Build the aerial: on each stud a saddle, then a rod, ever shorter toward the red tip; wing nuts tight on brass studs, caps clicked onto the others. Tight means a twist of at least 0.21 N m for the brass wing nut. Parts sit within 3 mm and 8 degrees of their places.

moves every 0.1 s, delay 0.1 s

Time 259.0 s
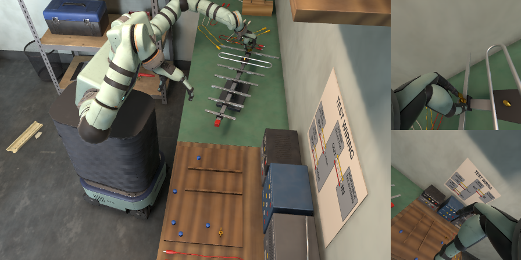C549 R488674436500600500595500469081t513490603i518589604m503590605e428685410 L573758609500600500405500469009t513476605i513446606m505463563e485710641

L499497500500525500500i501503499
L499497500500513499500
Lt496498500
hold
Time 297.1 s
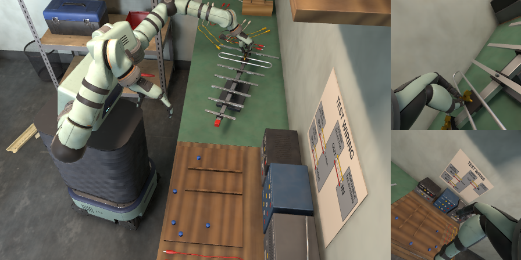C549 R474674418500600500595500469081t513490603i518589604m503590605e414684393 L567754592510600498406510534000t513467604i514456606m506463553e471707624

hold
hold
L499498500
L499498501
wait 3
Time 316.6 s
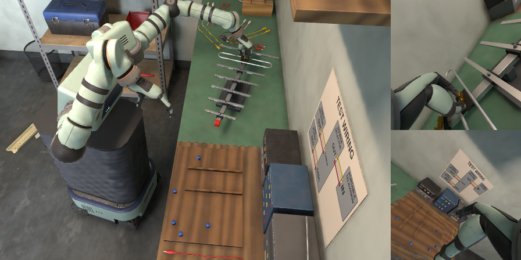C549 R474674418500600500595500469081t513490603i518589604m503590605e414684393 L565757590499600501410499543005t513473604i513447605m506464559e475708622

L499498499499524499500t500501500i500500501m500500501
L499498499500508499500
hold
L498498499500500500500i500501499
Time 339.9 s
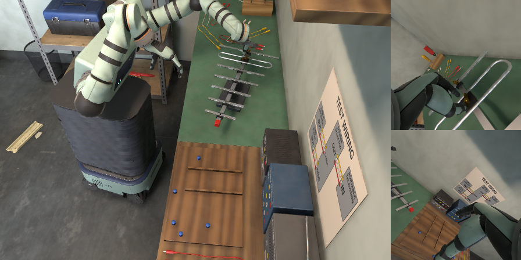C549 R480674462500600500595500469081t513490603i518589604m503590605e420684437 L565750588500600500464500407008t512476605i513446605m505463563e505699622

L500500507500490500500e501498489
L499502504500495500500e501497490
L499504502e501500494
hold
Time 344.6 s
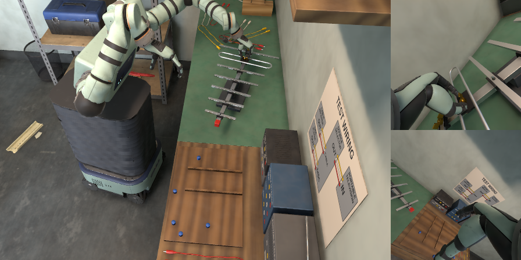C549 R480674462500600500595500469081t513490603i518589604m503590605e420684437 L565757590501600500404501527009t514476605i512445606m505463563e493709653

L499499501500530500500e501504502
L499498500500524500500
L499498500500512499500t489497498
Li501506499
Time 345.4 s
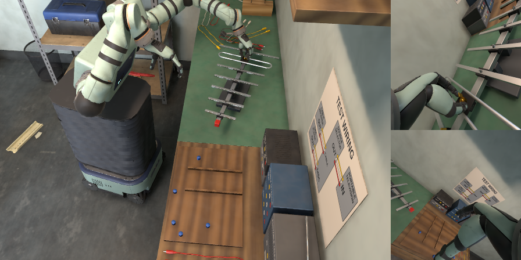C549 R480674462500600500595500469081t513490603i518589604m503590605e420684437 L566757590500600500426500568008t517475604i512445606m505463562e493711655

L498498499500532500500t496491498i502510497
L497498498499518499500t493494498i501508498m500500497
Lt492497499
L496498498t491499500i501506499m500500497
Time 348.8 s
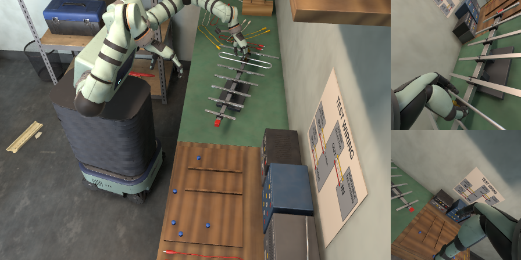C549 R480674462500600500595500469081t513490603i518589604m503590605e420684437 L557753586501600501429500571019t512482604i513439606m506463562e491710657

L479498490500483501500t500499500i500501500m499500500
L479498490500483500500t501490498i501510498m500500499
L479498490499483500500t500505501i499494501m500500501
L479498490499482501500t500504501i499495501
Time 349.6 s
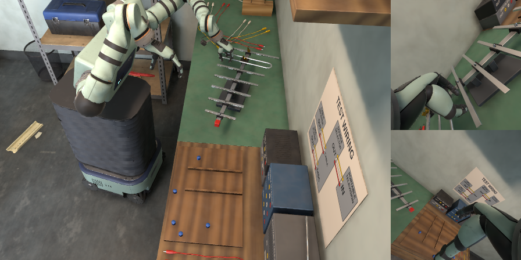C549 R480674462500600500595500469081t513490603i518589604m503590605e420684437 L539753578500600501403500525014t513479604i513442605m505463562e491705655

L479498490500483501500e510489481
L479498490500482500500
L479498490500482500500
L480498490500483500500
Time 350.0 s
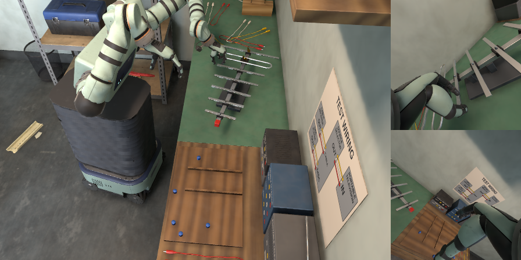C549 R480674462500600500595500469081t513490603i518589604m503590605e420684437 L530753573500600500400500499014t513479604i513442605m505463562e494701648

L479499491500483500500
L479499491500483501500
L481501491500483501500
L483503492500485500500
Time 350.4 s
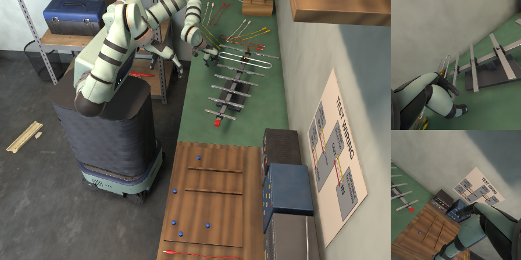C549 R480674462500600500595500469081t513490603i518589604m503590605e420684437 L522753569500600500404500473014t513479604i513442605m505463562e498695638

L487504495500490500500
L492504498501494500500
hold
L499500500
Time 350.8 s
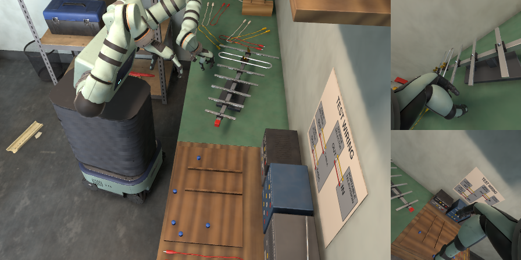C549 R480674462500600500595500469081t513490603i518589604m503590605e420684437 L517755567500600501408500460014t513479604i513442605m505463562e499690629

hold
hold
B500499500
B501495500
B503487500
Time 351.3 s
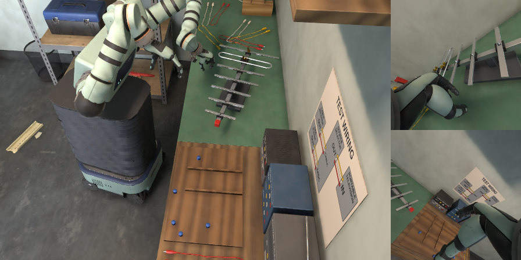C549 R480674462500600500595500469081t513490603i518589604m503590605e420684436 L517756567500600501408500460014t513479604i513442605m505463562e499690628

B505477500
B506469500
B508461500
B510454500
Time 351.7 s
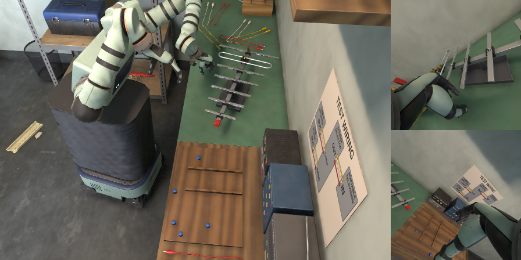C549 R479674453500600500595500469081t513490603i518589604m503590605e419684427 L516756558500600501408500460014t513479604i513442605m505463562e498690619

B511447500
B511442500
L498498499 B512438500
B514435500
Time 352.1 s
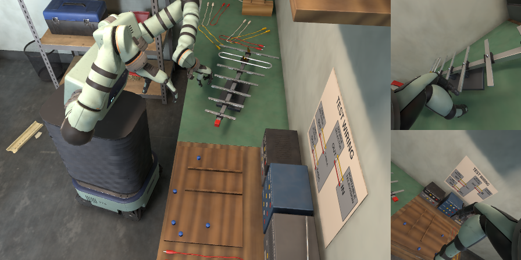C549 R476674430500600500595500469081t513490603i518589604m503590605e416684404 L514756535500600501408500460014t513479604i513442605m505463562e495690596

B514433500
B514433500
B513434500
B513436500
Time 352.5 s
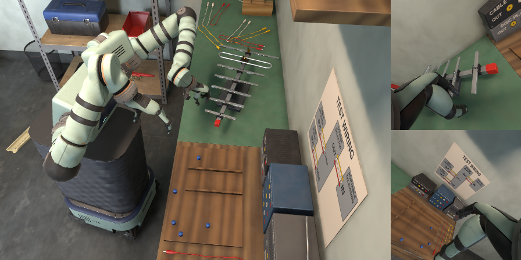C549 R473674400500600500595500469081t513490603i518589604m503590605e413684375 L510756505500600501408500460014t513479604i513442605m505463562e492690567

B513439500
B512443499
B510449500
B509455500
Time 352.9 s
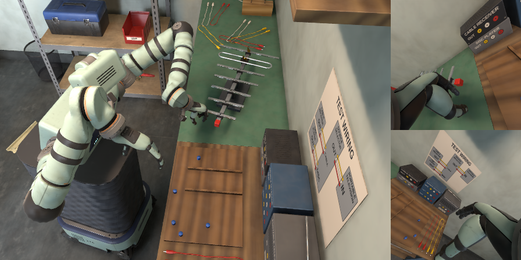C549 R469674372500600501595500469081t513490603i518589604m503590605e410684347 L507755477500600501408500460014t513479604i513442605m505463562e489690539

B508462500
B506471500
B504479500
B502488500
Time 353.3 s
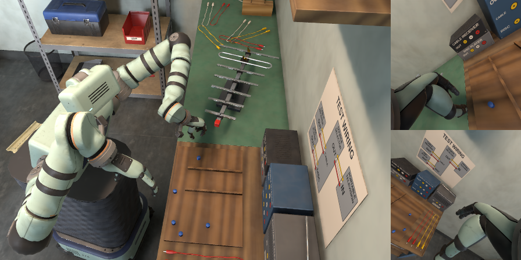C549 R467674353500600501595500469081t513490603i518589604m503590605e407684328 L505755459500600501408500460014t513479604i513442605m505463562e487690520

hold
hold
hold
hold
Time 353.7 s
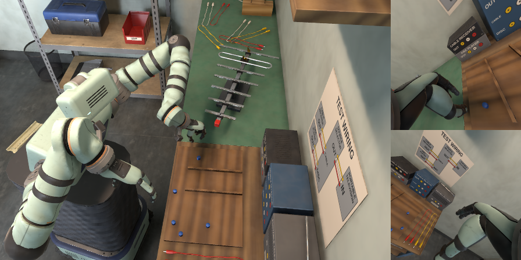C549 R467674352500600500595500469081t513490603i518589604m503590605e407684327 L504755457500600501408500460014t513479604i513442605m505463562e486690519

hold
L500502500500499500500
L500508501499499500500
L500516501
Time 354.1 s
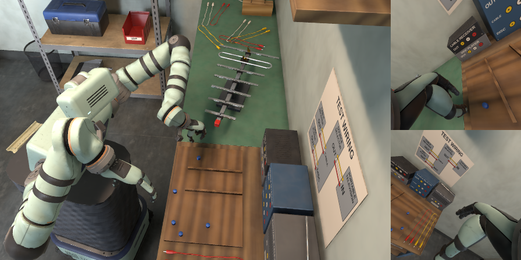C549 R467674352500600500595500469081t513490603i518589604m503590605e407684327 L505756457500600501409500460014t513479604i513442605m505463562e487691519

R499498502 L499523501
L499526501
L499525501
L499518502
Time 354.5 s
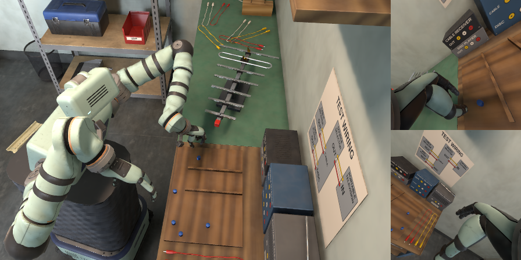C549 R467674352500600500595500469081t513490603i518589604m503590605e407684327 L505767457499600500409500459014t513479604i513442605m505463562e491697517

L499510502
L499504501
hold
hold
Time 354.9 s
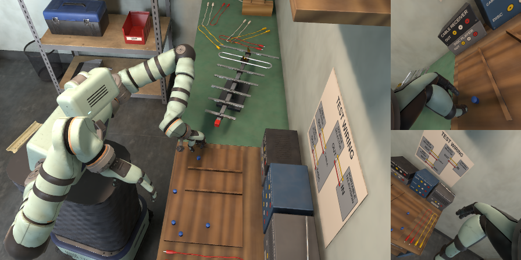C549 R467674352500600500595500469081t513490603i518589604m503590605e407684327 L505772458500600500409500459014t513479604i513442605m505463562e491699516

L501501497
L502504493500499499500
L502508493
L502511494
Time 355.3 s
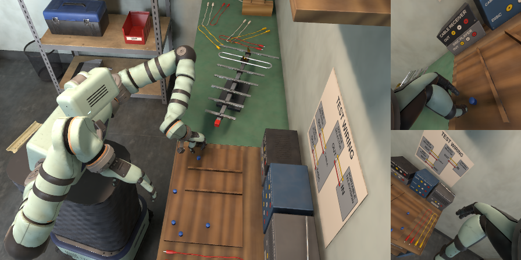C549 R467674352500600500595500469081t513490603i518589604m503590605e407684327 L505773456500600500409500459014t513479604i513442605m505463562e492700514

L501513497e503502489
L500513500e501496489
L499509501e500496491
L499505501e501497494
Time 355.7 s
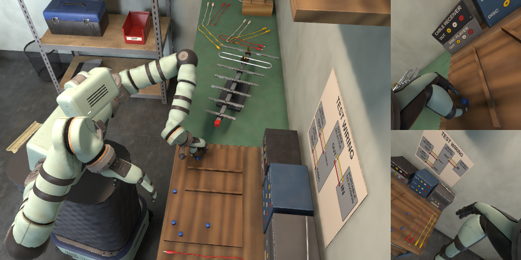C549 R467674352500600500595500469081t513490603i518589604m503590605e407684327 L506779454500600500409501458014t513479604i513442605m505463562e493700509

Le500498497
L499500501
hold
Lt500496500i500502500
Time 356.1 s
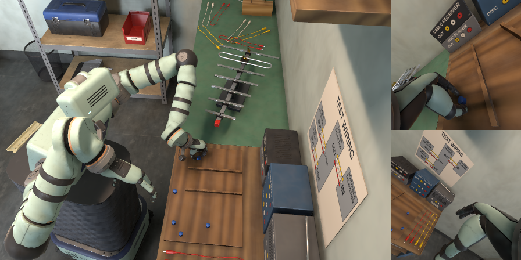C549 R467674352500600500595500469081t513490603i518589604m503590605e407684327 L506781454500600500409501458014t513479604i513442605m505463562e493699508

L499499500t500494500i500504500
Li500505500
Lt500495500i500505500
Lt500496500i500505500
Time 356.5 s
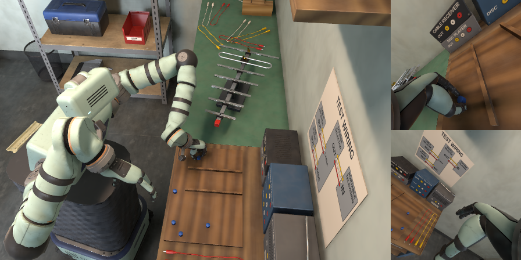C549 R467674352500600500595500469081t513490603i518589604m503590605e407684327 L506781454500600500409501458007t513474604i513446605m505463562e493699507

Lt500496500i501505500
Lt500498499i500503499
Lt500494498i501506498m500500498
Lt501492497i501507497m500500497
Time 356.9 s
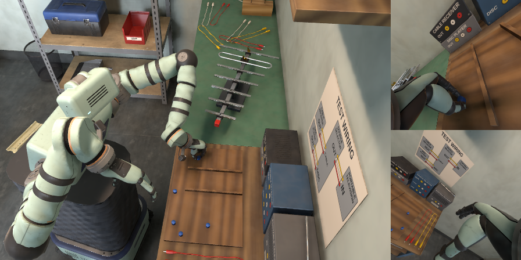C549 R467674352500600500595500469081t513490603i518589604m503590605e407684327 L506781454500600500409501458005t513473605i513448606m505463562e493699507

Lt501491497i501508497
Li501508498m500500497
hold
Lm500500497
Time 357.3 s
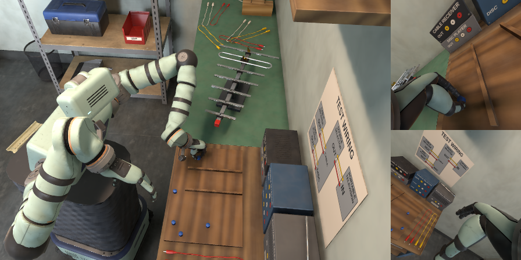C549 R467674352500600500595500469081t513490603i518589604m503590605e407684327 L506781454500600500409501458003t513472604i513449605m505463559e493699507

hold
hold
L500495502m500500498
L501490505
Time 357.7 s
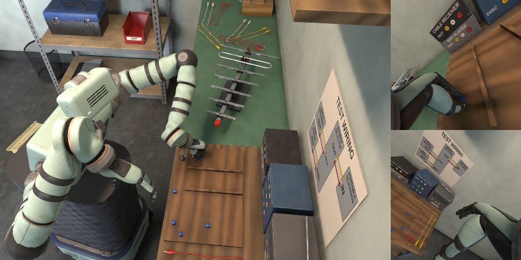C549 R467674352500600500595500469081t513490603i518589604m503590605e407684327 L506781454500600500409501458003t513472604i513449606m506463557e493699507

L504483513499501500500
L508477522m500500498
L513473532500502500500
L516472539501503500500
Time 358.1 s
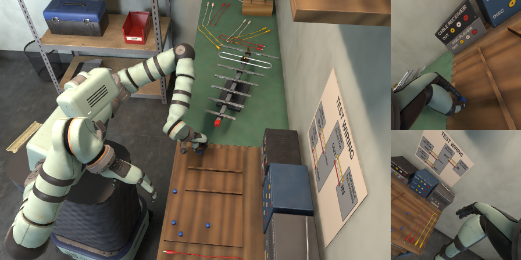C549 R467674352500600500595500469081t513490603i518589604m503590605e407684327 L509773461500600499408500460003t513472604i513449606m506463554e488695522

L517472542500503500500
L517472542500502500500
L517474542501502500500
L517475542501503499500
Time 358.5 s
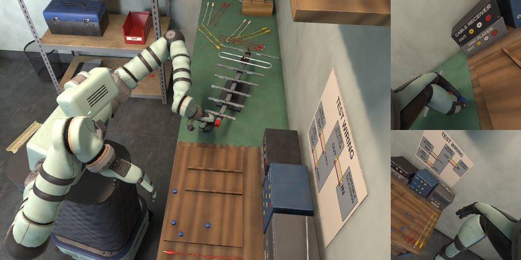C549 R467674352500600500595500469081t513490603i518589604m503590605e407684327 L516763477500600499407500463003t513471604i513449606m506463553e479696539

L518479544500503499500
L519484546500503500500
L519490547501503500500
L520495547501503499500
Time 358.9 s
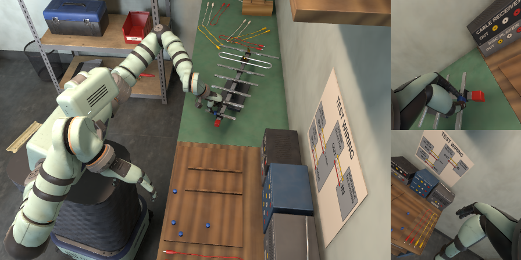C549 R467674352500600500595500469081t513490603i518589604m503590605e407684327 L525754496500600499405500468003t513471604i513449606m506463553e466701555

L520498547500503500500
L519498548500503500500
L519498548501503499500
L519498547501503499500
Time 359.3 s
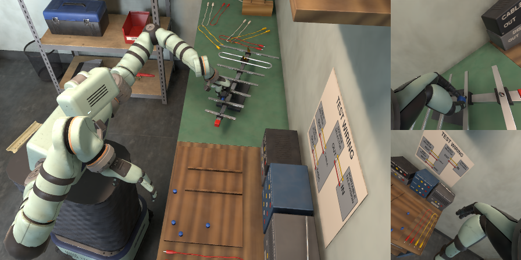C549 R467674352500600500595500469081t513490603i518589604m503590605e407684327 L534753517499600499404499472003t513471604i513449606m506463553e456705562

L520498547500503499500
L520499547500503499500
L519499547501503500500
L519498546501503500500
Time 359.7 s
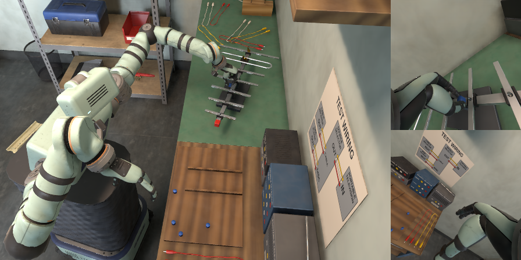C549 R467674352500600500595500469081t513490603i518589604m503590605e407684327 L544753539500600499403500477003t513471604i513449606m506463553e452706564

L520498546500503499500
L519498546501503499500
L517498541501502499500t500493498i501509497m500499499
L515499534501502499500e520498488
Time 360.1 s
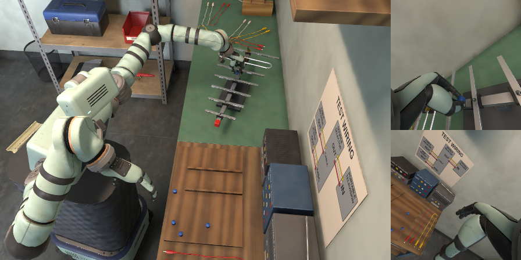C549 R467674353500600500595500469081t513490603i518589604m503590605e407684327 L553753560499600499402499482003t513471604i513449606m506463553e456706563

L511502523
L506502513501501499500
L502501505
hold
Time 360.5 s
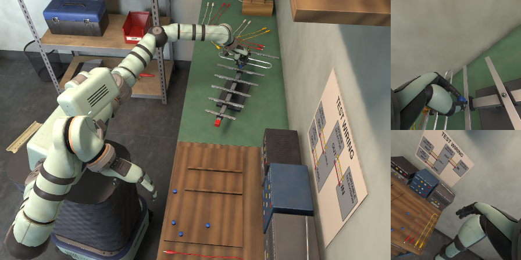C549 R467674353500600500595500469081t513490603i518589604m503590605e407684327 L558755571500600500401500484004t512472604i513449605m506462553e462706559

hold
hold
hold
hold
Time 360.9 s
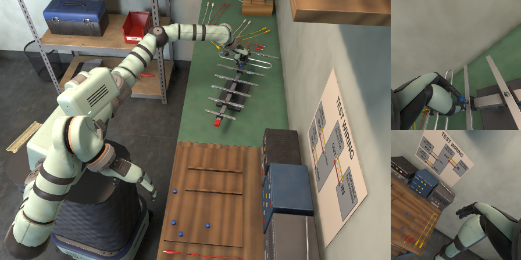C549 R467674353500600500595500469081t513490603i518589604m503590605e407684327 L559755572500600500401500484004t512472604i513449605m506462553e462706559

L499498498
L498498497
hold
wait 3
L499500499
